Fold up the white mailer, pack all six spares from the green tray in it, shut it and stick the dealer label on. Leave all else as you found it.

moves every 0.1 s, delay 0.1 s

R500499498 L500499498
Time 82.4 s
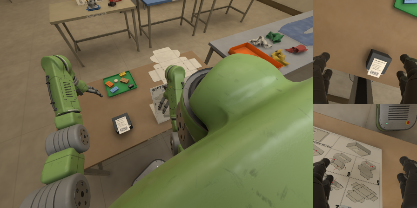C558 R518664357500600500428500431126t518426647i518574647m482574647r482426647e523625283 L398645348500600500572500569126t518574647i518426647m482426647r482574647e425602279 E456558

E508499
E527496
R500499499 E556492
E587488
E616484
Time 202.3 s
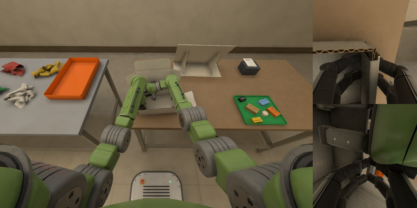C555 R465663389413549506451414483000t518503643i518512650m482510649r482497646e533612312 L465680369489599500401489496003t518507643i518488644m482488645r482507644e456619293 E500555

R508474496500500497500t501481503i500506497m500508499r500486501 L500496499t500501501i500501500m500500499r500501501
R525473495499501493500t500481501i500512498m500514499r500483500 L500497499t500502500i500500499m500500499r500502500
R540478493497501489500i500513499m500514499 L500497499500501499500t500502500i500499499m500499499r500502500e500503502
R547480493496501487500 L501497498t500503499i500499499m500499499r500502499
R548482493497501487500 L500498498t500508501i500494500m500494500r500509501
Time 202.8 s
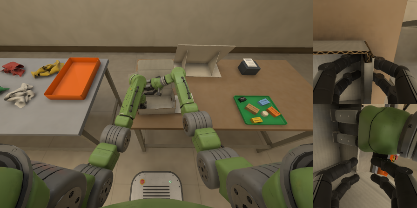C555 R475653387418558506442420486023t518480647i518519647m482519647r482481647e537613307 L465679369491600500401491496008t518509644i518486645m482486645r482510644e456619293 E500555

R548486494497501489500 L500499499t500511502i500490501m500492501r500513502
R549491494496501490500 Lt500510502
R550496494496500492500 Li500496501r500507501
R551500493497499494500 Lt500503501i500500501m500498501
R552502493497499494500 Li500501501
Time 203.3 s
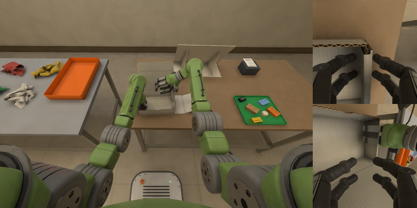C555 R504647384432573504427432492029t518478647i518523647m482523647r482477647e545609305 L465678369491600500400491497029t518522646i518476646m482478646r482523646e456620293 E500555

R551502494496500494500 L500499499
R551502494496500494500 L500495499500500499500
R551502493497500494500 L499490499
R551502493497500494500 L499483499500500498500
R547503494497500495500 L500475499500499496500
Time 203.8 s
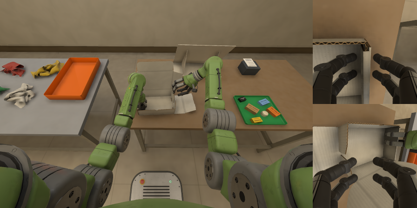C555 R532648381439579500421439495029t518478647i518523647m482523647r482477647e555605305 L465675369492600499400492497029t518523647i518477646m482477647r482523646e456619293 E500555

R535506496498500496500 L501463500500500495500
R522509498 L505459501500500493500
R517511500 L516470506500500488500
R516511500 L526485511500500485500
R517511500 L533494515500500483500
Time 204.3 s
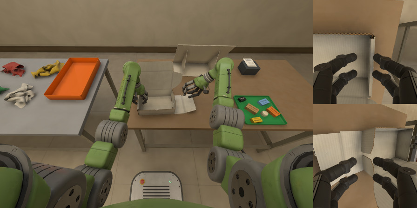C555 R547652380442582498418442497029t518478647i518523647m482523647r482477647e562603307 L469660371505600501400505496029t518523647i518477646m482477647r482523646e454611295 E500555

R517511499500500500500 L535499515501500482500
R517511499 L532507513501500483500
R516511499 L526518509501500485500
R515510499 L517533504501500488500
R516510499 L508543501501500492500
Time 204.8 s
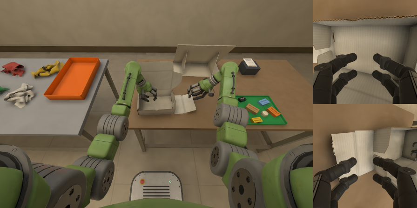C555 R557659381442581497419442497029t518478647i518523647m482523647r482477647e567604309 L488664378536593501407536496029t518523647i518477646m482477647r482523646e454611301 E500555

R516510499 L503541500501500495500
R516510499 L501533499501499497500
R517510499 L500526498
R515509499 L499521498501500499500
R509505499 L499516497t500504501r500501501
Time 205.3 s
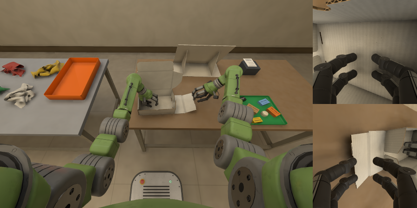C555 R565665381442581497419442497029t518478647i518523647m482523647r482477647e572603311 L490680379542591502409542496026t518519645i518477646m482477647r482522645e454617301 E500555

Lt500508503r500505503
Lt500511504r500507504
Lt500513505r500509504
Lt500515505r500510504
L502513496t500516506r500511505
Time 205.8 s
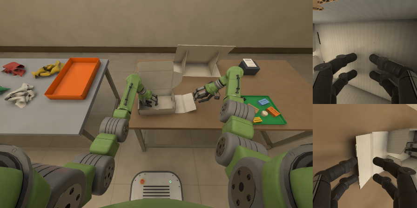C555 R568666382442582498418442497029t518478647i518523647m482523647r482477647e574603314 L489681381542591503409542497022t519515643i518477646m482477647r482517644e454618303 E500555

R499501501 Lt499517506r500512505
R498501502 Lt499519506r500513505
Lt499519505r500513504
Lt499520505r500514504
Lt499521505r500515504
Lt499522505r500515504
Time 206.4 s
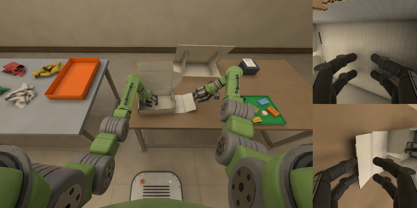C555 R567666382442582498418442497029t518478647i518523647m482523647r482477647e573603314 L490680381542591503409542497025t519518645i518477646m482477647r482520646e454617304 E500555

R499507500500499500500t500497500i500502500m500502500r500497500 Lt499523505r500516504
R499520498500498500500 Lt499523505
R496529498500498500500 Lt499524504r500516504
R493529500 Lr500516504
R486521500 Lr500516504
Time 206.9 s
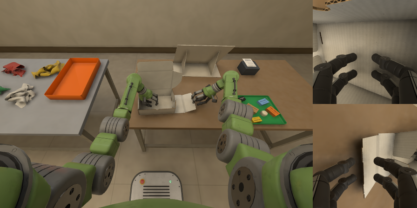C555 R566675381442581496419442495034t518475647i518525647m482525647r482475647e573605315 L490680381542591503409542496027t519520645i518477646m482477647r482521646e453617304 E500555

R478509500 Lt499523504r500516504
R475495500
R475485499t500499500 Lt498523504r500516504
R477476500e487507490
R478471500 Lr500517504
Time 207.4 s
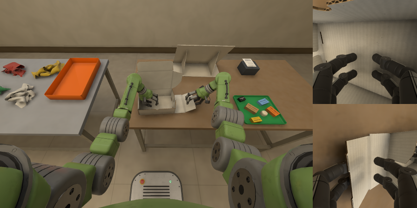C555 R555674381443582497418443495034t518474647i518525647m482525647r482474647e567610312 L490680381542591503409542496027t519521646i518477646m482477647r482522646e454617304 E500555

R475468500
R469468499
R465470499t500502499r500502499
R462474499
R459480499 Lr500517503
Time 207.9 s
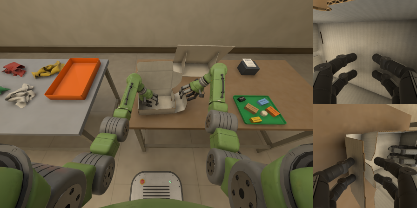C555 R540658380443582498418443495035t518474647i518525647m482525647r482474647e559610307 L490680381542591503409542496028t519521646i518477646m482477647r482522646e453617304 E500555

R456486499r500502500
R474493500t500495500i500506500m500506500r500495500 Lr500518503
R510499502499500503500t500492500i500508500m500508500r500492500
R538503504499500504500r500490500
R551505504499500504500r500492500
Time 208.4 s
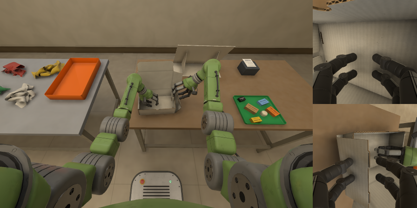C555 R533652379441581497419441495045t518469646i518530647m482531647r482470646e555608306 L490680381542591503409542496028t519521646i518477646m482477647r482522646e454617304 E500555

R554508502500499505500r500497500 Lt498522504
R554511499500500506500r500501500 Lr500518504
R552513497499500507500
R552514497499500507500
R540512497500500505500
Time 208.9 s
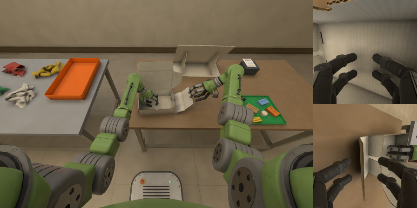C555 R561657379432573495427432495050t518467646i518533647m482533647r482466646e571603311 L490680381542591503409542496028t519521646i518477646m482477647r482523646e454617304 E500555

R518506499 Lr500519504
Lt498521504
R498500502
hold
hold
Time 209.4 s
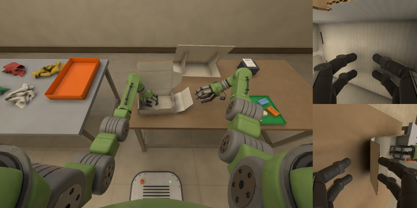C555 R569659378429571496429429495050t518467646i518533647m482533647r482466646e578600314 L490680381542591503409542496028t518521646i518477646m482477647r482522646e454617304 E500555

hold
hold
R498501502 Lt498520504
R497501502
hold
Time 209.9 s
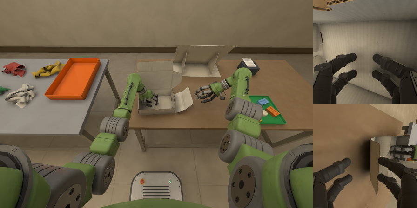C555 R569660378430571496429429495050t518467646i518533647m482533647r482466646e578600314 L490680381542591503409542497028t518522646i518477646m482477647r482522646e453617304 E500555

Lt499520504r500520504
hold
R499504501 Lt499519504
R499522501
R497538501 Lr500521503
R483533500500501501500
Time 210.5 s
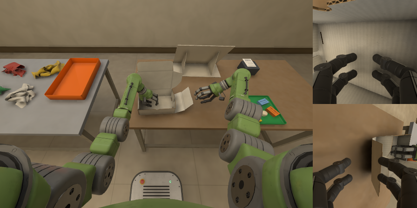C555 R569663378430571496429429495050t518467646i518533647m482533647r482467646e578601315 L490680381542591503409542497028t518522646i518477646m482477647r482522647e454617304 E500555

R468516500500501501500 Lt500519504
R464498499500500501500
R467484499 Lt500518504
R470480499500500500500
R472482499
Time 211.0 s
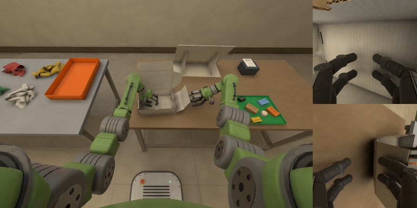C555 R555668377428570496430428495050t518467646i518533647m482533647r482467646e571610311 L490680381542591502409542497028t518521646i518477646m482477647r482523646e454617304 E500555

R472484499499500500500
R472487499499500499500 Lr500521503
R470490499500499497500
R469493499500499494500i500501500 Lt500517504
R469496499500500491500e480499492 Le499507497
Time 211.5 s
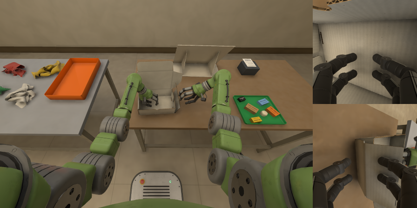C555 R540660376431572496428431495049t518467646i518532647m482532647r482467646e562612305 L490680381542591502409542497028t518522646i518477646m482477647r482523646e453617304 E500555

R471500500500500489500t500497500i500504500m500504500r500498500 Lr500522504
R474505500501500486500i500505500
R479510500501500484500i500505500m500505500
R485515500501500483500t500498500i500506500m500505500r500497500
R490517500501500483500t500499500i500504500r500499500 Lt500516504r500522503
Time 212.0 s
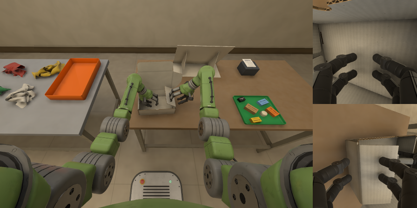C555 R527662376449586497414449495054t518465646i518535646m482535646r482465646e551614302 L490680381542591503409542497028t518522646i518477646m482477647r482523647e454618304 E500555

R494517500500500482500m500501500
R497515501501500482500t500503500i500499500m500497500r500503500
R500514501501500482500t500505500i500496500m500495500r500505500
R501513501501500483500t500507500i500492500m500500501r500507500
R502511501501500486500t500510500i500501500m500501500r500510500
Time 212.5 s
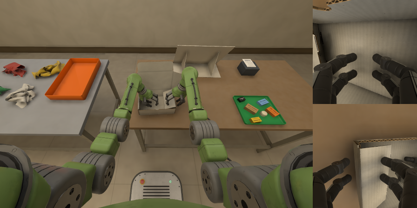C555 R525670375479598499402479494055t518466646i518537646m482537646r482466646e543617300 L490680381542591503409542497028t518521646i518477646m482477647r482523646e454618304 E500555

R503510501500500489500t500504499i500492499m500491499r500507499
R502510501500500493500
R501512499500500496500t500503499i500488499m500486498r500507498
R501515498 Lt500516503
R500515498t500504500m500492499
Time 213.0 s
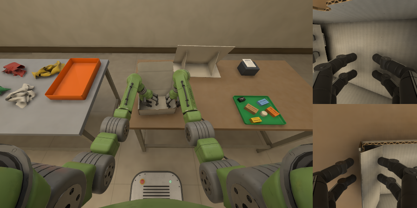C555 R527675375496600500400496494041t518473645i518530645m482530646r482475645e539618300 L490680381542591503409542497028t519521646i518477646m482477647r482523646e454618304 E500555

R500511498t500503500i500495500m500494500r500503500 Lr500523503
Ri500495500m500495500r500502500 Lt500516504
Rt500503499i500494499m500494499r500503499
Rt500503499i500493499m500493499r500504499 Lr500524504
Rt500503499i500492498m500492498r500505499
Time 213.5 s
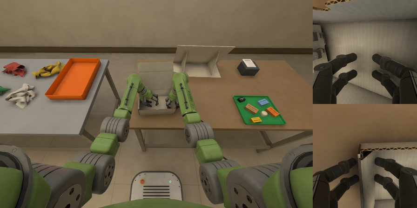C555 R526678375496600500400496494031t518478645i518525645m482525645r482481644e539620299 L490680381542591503409542497027t519521645i518477646m482477647r482522646e454618304 E500555

Rt500503499i500491498m500491498r500505499
Rt500503499i500491497m500491497r500505498
Rt500503499i500490497m500490497r500505498 Lr500525504
Rt500503499i500489497m500489497r500506498
Rt500503499i500488497m500488497r500507498 Lt499517505
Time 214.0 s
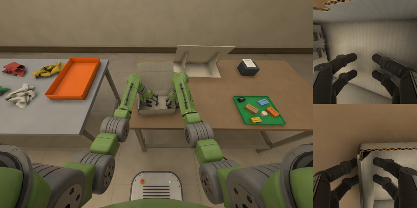C555 R526679375496600500400496494023t518483644i518522644m482522644r482485643e539620299 L490680381542591503409542497027t519521645i518477646m482477647r482522646e454618304 E500555

Rt500503499i500488496m500487496r500509497
Rt500504499i500487496m500487496r500510497
Rt500504499i500486495m500486495r500511496
R503501500t500505498i500485494m500485494r500512495 Lr500526503
R503501500t500505498i500484494m500484494r500512495 L498518495
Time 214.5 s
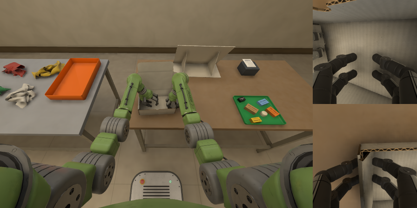C555 R526679375496600500400496494019t518485643i518520644m482520644r482486643e539620299 L490680381542591503409542497028t518521646i518477646m482477647r482522647e454618304 E500555

R503501500t500505498i500483494m500483494r500513495
R503500500t500505498i500482493m500482493r500513495
Rt500505498i500482492m500481492r500514494
Rt500506498i500481492r500514494 Lt499517504
Rt500506497i500480490m500480490r500515493
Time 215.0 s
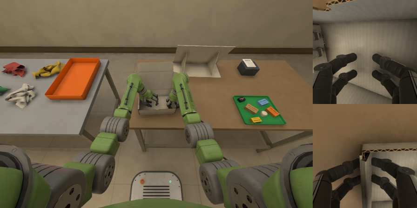C555 R527679374497600500400497494014t518487642i518518644m482518644r482488642e539620299 L490680381542591502409542497028t518521646i518477646m482477647r482522647e454618304 E500555

Rt500507497i500479490m500479490r500516493
Ri500479489m500478489r500517492
Rt500507497i500480490r500517492
Rt500507497i500480490m500480490r500517492 Lr500527503
Rt500508496m500480489r500518491
